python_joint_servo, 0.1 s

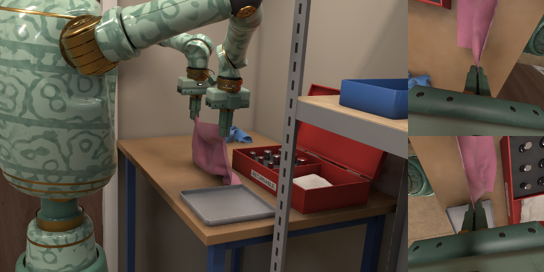R joints 123 29 -129 112 -90 64 -38, 425 -127 158, 0 8 -100, 100 -1 0, 2. L joints 100 25 -100 106 -122 104 -43, 428 92 159, 1 9 -100, -100 1 -1, 2. Torso joints 370. Base. Camera -117 -1179 449, 40 88 -25, 91 -40 5
right.servo_j([2.151, 0.503, -2.255, 1.957, -1.568, 1.123, -0.658])
right.gripper.move(0.002)
left.servo_j([1.752, 0.442, -1.747, 1.849, -2.125, 1.813, -0.746])
left.gripper.move(0.002)
torso.move(0.370)
base.move(0.000, 0.000, 0.000)

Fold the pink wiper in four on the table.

right.servo_j([2.126, 0.512, -2.265, 2.011, -1.626, 1.090, -0.580])
right.gripper.move(0.003)
left.servo_j([1.720, 0.451, -1.759, 1.903, -2.155, 1.794, -0.689])
left.gripper.move(0.000)
